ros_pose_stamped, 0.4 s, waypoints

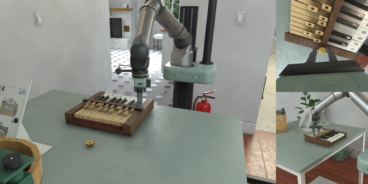R 664 -53 86, 0 0 -100, -92 -39 0, 36. Base. Camera 1494 266 464, -87 -34 -34, -37 93 0
pose: {position: {x: 0.6644, y: -0.0531, z: 0.0856}, orientation: {x: 0.834, y: -0.552, z: 0.001, w: 0.002}}
gripper: {position: 0.0361}
base: {forward: 0.0000, left: 0.0000, turn_left: 0.000}

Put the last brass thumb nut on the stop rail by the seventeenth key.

pose: {position: {x: 0.7114, y: -0.0724, z: 0.1107}, orientation: {x: 0.867, y: -0.494, z: 0.065, w: 0.012}}
gripper: {position: 0.0411}
base: {forward: 0.0000, left: -0.0008, turn_left: 0.000}
